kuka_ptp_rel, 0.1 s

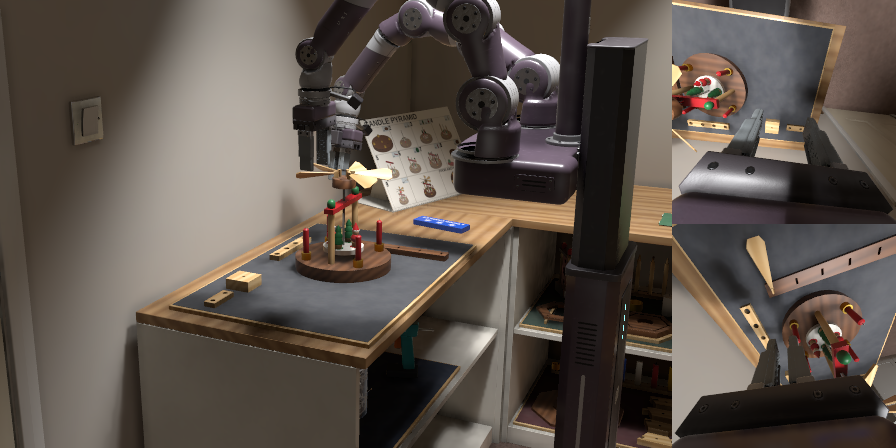R joints 6 59 3 78 24 42 -106, 556 -178 204, 2 27 -96, -99 13 1, 16. L joints 5 13 22 105 0 39 -9, 417 218 332, 1 0 -100, 6 100 0, 57. Torso joints 817. Base. Camera -409 1840 728, 42 -87 -28, -90 -43 0

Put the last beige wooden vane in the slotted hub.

R: PTP_REL {A1 0.40, A2 4.08, A3 0.05, A4 -3.64, A5 -0.38, A6 0.12, A7 -1.97}
